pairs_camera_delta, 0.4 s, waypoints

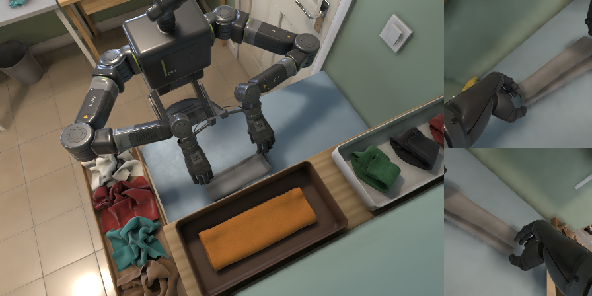R -61 90 1021, 6 45 89, 46 78 -43, 31, tips 15 24 124, 21 69 125, 4 69 125, -12 70 122, -27 72 109. L 132 -9 1057, 7 46 89, -46 -78 43, 30, tips 15 -24 124, 21 -69 125, 4 -70 125, -12 -70 122, -27 -72 109. Base. Camera 1043, -3 -40 -92

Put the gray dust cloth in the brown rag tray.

R: position x=+6 y=+2 z=+3 rotation rx=+0.3 ry=+2.0 rz=-0.8 grip=+15 thumb thumb_x=+0 thumb_y=-9 thumb_z=+0 index index_x=+0 index_y=+10 index_z=+0 middle middle_x=+0 middle_y=+10 middle_z=+0 ring ring_x=+0 ring_y=+10 ring_z=+0 little little_x=+0 little_y=+10 little_z=+0 | L: position x=-2 y=+8 z=+1 rotation rx=-1.6 ry=-1.2 rz=+0.6 grip=+15 thumb thumb_x=+0 thumb_y=+9 thumb_z=+0 index index_x=+0 index_y=-9 index_z=+0 middle middle_x=+0 middle_y=-9 middle_z=+0 ring ring_x=+0 ring_y=-10 ring_z=+0 little little_x=+0 little_y=-10 little_z=+0 | base forward=+0 left=+0 turn_left=+0.0
